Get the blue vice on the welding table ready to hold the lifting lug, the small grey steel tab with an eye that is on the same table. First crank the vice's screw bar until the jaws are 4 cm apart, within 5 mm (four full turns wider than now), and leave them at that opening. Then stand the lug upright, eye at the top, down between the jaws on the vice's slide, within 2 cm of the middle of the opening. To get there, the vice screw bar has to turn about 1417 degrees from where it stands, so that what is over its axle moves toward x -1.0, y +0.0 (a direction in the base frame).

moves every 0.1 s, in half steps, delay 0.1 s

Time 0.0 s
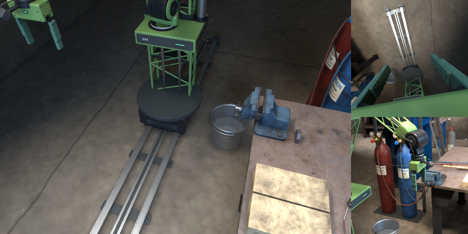C546 R390617445500600500405500530104e440505537

hold
B499500504
B497500514
B494500527
B490500541
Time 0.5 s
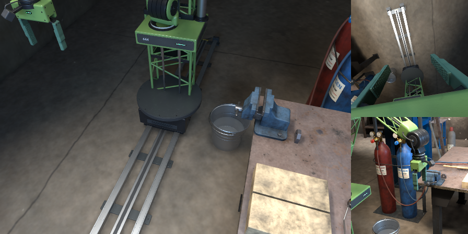C546 R398617442500600500404500526104e444505537

B487501552
B485501562
B484502569
B483503573
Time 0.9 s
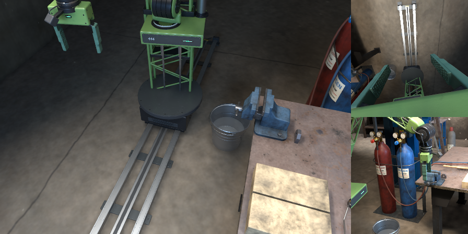C546 R434617436500600500400500509104e463505537

B483504574
B484505573
B485505569
B486506563
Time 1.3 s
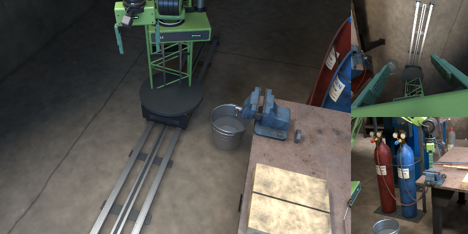C546 R480617436500600500401500487104e486505541

B488506554
B491505543
B494504531
B497502517
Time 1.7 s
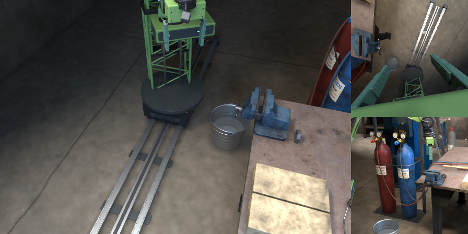C546 R510617441500600500404500473104e501505546

hold
hold
hold
hold
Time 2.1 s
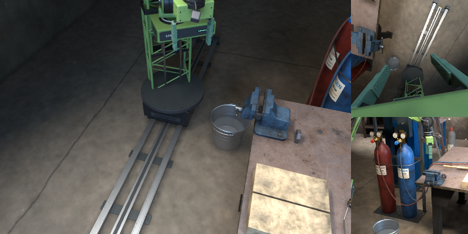C546 R511617442500600500404500472104e502505546

R517526506499506485460
R537554516500514470460
R546574519500516466460
R552584521499516463460
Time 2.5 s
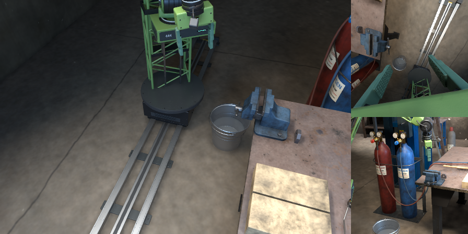C546 R518627444517599499403516480078e500506544

R553588524499516463460
R553586524499516463460
R556584522499514463460
R552582521500514464465
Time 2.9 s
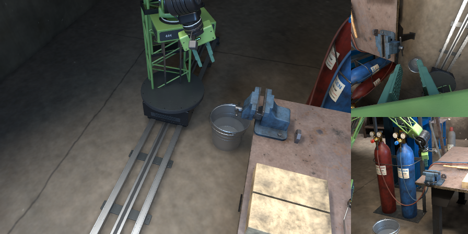C546 R530645449542591495409541490021e499510538

R550580520500516466500
R549578518500516466500
R548576515499514468500
R548576513499514468500
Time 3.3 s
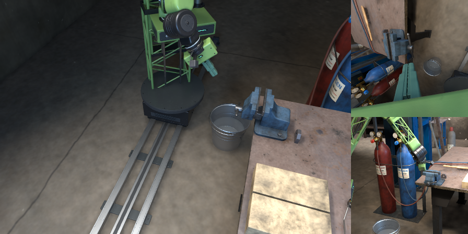C546 R540662453562578489422562500000e499518526

R550578514498514465500
R551580512499516463500
R550576508499516463500
R547564505499516463500
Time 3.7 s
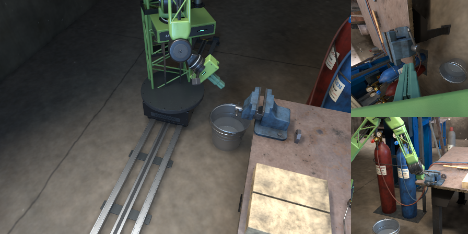C546 R552679456578560481440580507000e500533509

R539550499499516463500
R532536495499516463500
R521522495500512472500
R508510496499506485500
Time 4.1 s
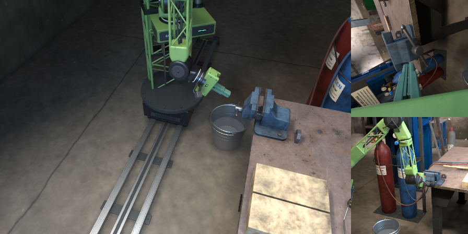C546 R558687455587540472462592512000e502548494

hold
R500500500
hold
hold
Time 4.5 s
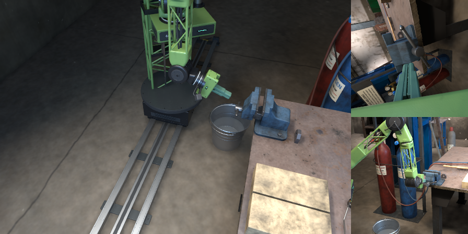C546 R559687455588537471465593512000e502550493

R532502505
R564508511
R574522519
R561534525
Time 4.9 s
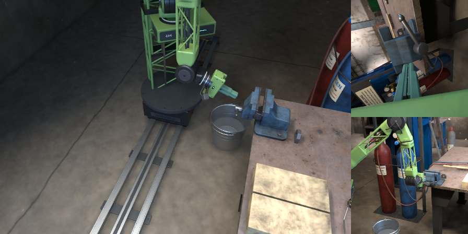C546 R569689457588537471465593512000e511551493

R542548526
R524558522
R508574507
R500584494
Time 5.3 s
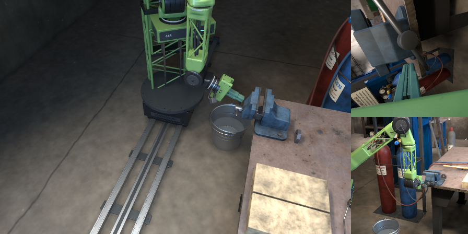C546 R576702461588537471465593511000e519563486

R487580465
R479572441
R472542424
R469514416
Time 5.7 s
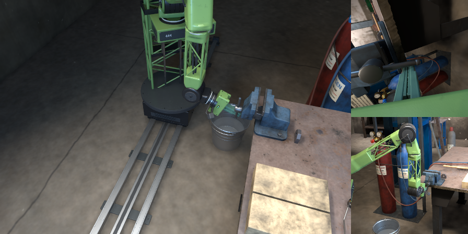C546 R572716450588537471465593512000e515577477

R469482416
R473456422
R479428441
R486412463
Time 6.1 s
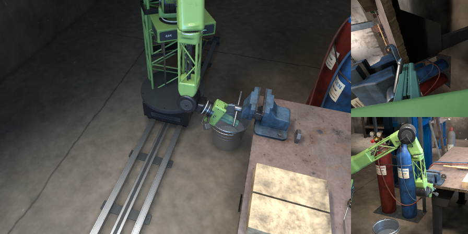C546 R566708435588537471465593512000e508572479

R498406495
R507406522
R518420549
R523442570
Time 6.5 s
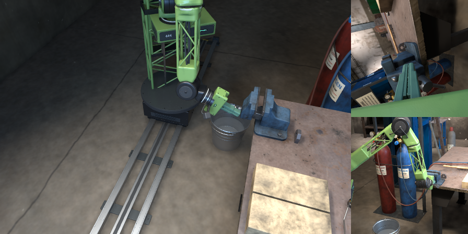C546 R567690439588537471465593512000e508555490

R527474584
R529502589
R527532584
R521558571
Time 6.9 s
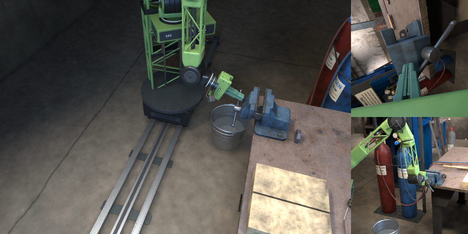C546 R573689456588537470465593511000e514552493

R513580545
R506592519
R493594489
R485588465502500501500
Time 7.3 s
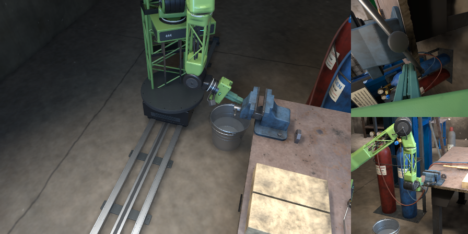C546 R574707461588537471465593511000e518568482

R476566438
R471540421
R468508414
R470482414
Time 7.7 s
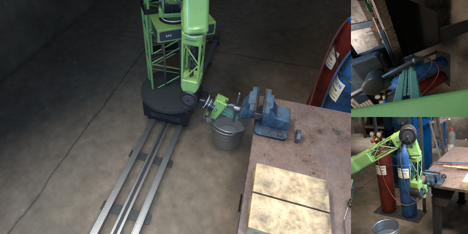C546 R569716446588537471465593512000e511577476

R472450424
R479428441
R489410471
R497406497
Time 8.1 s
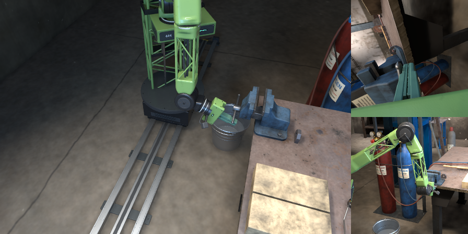C546 R564703434588538471464593512000e506567482

R507408526
R518420551
R524448573
R529476585
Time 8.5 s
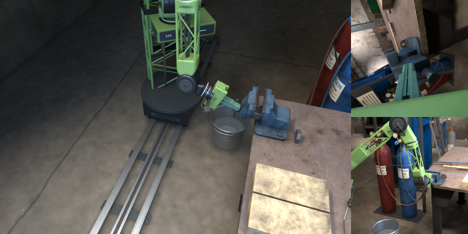C546 R567687444588538470464593512000e508552492

R528508587
R525528582
R518528551
R506512519
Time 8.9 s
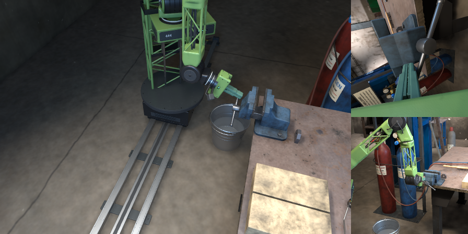C546 R572691459588537470465593512000e514552493

hold
hold
hold
hold
R505536517
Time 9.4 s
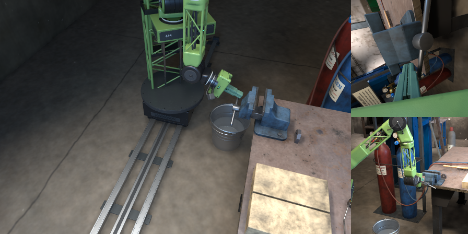C546 R572691459588537471465593512000e514552493

R507574526
R504596512
R493592489
R483582460
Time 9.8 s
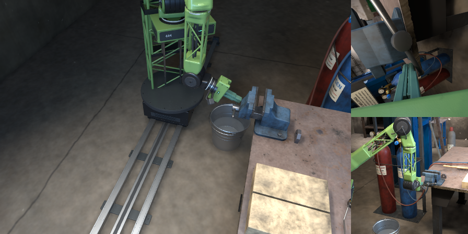C546 R573705462588537471465593511000e516568482

R477566436
R471534421
R468506414
R471476417
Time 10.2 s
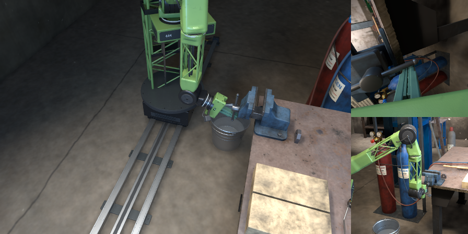C546 R568716448588537471465593512000e510577476

R474450425
R482422449
R489408472
R499406504
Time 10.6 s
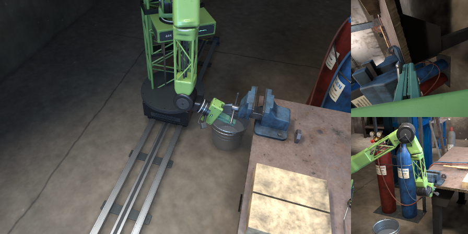C546 R563704435588537471464593512000e505566482

R509410529
R520428556
R526452575
R528482587
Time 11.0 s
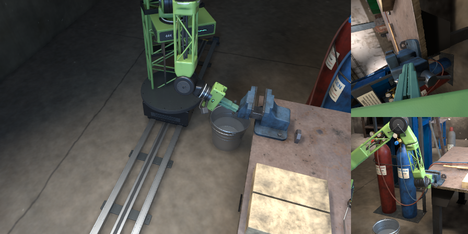C546 R565688442588538470464593512000e507551493

R529510589
R526542580
R521568565
R510586538
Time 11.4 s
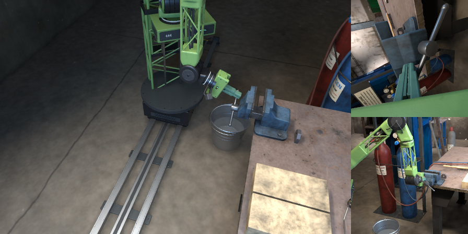C546 R571692459588537470465593512000e514555490

R502594513
R492592482
R483582458
R473558435
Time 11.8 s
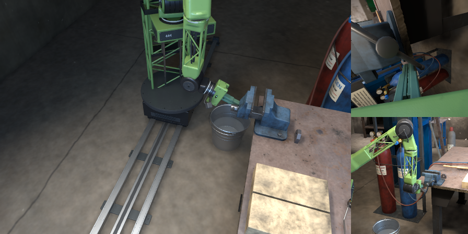C546 R571710460588537471465593512000e514573479

R470534419
R468500414
R470474414
R475442429
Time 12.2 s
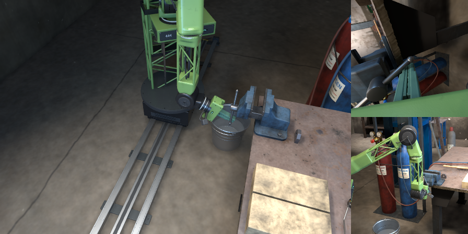C546 R564715443588537471465593512000e506576477

R482422449
R491406478
R502406507
R512414536
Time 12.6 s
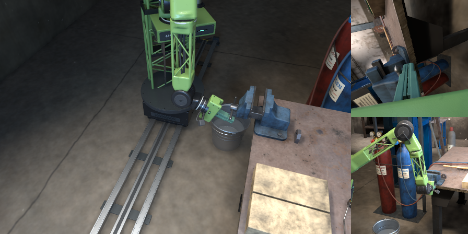C546 R561699435588538471464593512000e504561485

R521430559
R525456577
R528484587
R528516587
